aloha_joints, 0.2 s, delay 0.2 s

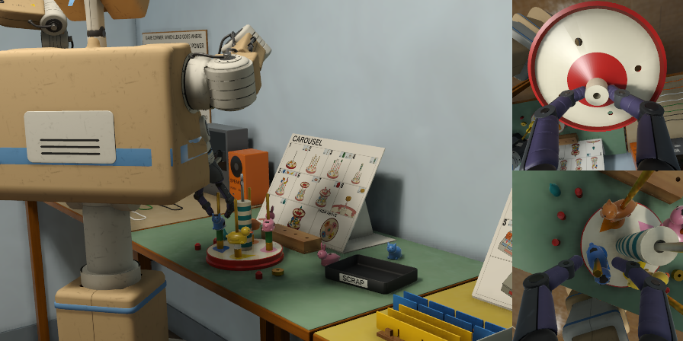R joints 106 -5 -127 103 -61 -10 -54, 395 -112 905, 32 -12 -94, -34 -94 0, 38, tips 0 -28 146, 0 27 146. L joints 141 35 -129 103 -75 36 10, 384 318 1126, 0 0 -100, 76 66 0, 22, tips 0 18 146, 0 -20 146. Torso joints 550. Base. Camera -1337 -720 1356, 94 27 -18, 27 -96 -3
[2.455, 0.613, -2.259, 1.799, -1.308, 0.633, 0.169, 0.17, 0.000, 0.018, 0.146, 0.000, -0.020, 0.146, 1.843, -0.093, -2.218, 1.798, -1.067, -0.167, -0.948, 0.30, 0.000, -0.028, 0.146, 0.000, 0.027, 0.146, 0.550, 0.000, 0.000, 0.000]

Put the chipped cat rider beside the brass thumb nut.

[2.456, 0.613, -2.259, 1.799, -1.309, 0.634, 0.168, 0.05, 0.000, -0.003, 0.136, 0.000, 0.011, 0.131, 1.748, -0.092, -2.223, 1.749, -1.080, -0.241, -0.978, 0.31, 0.000, -0.028, 0.146, 0.000, 0.027, 0.146, 0.550, 0.000, 0.000, 0.000]
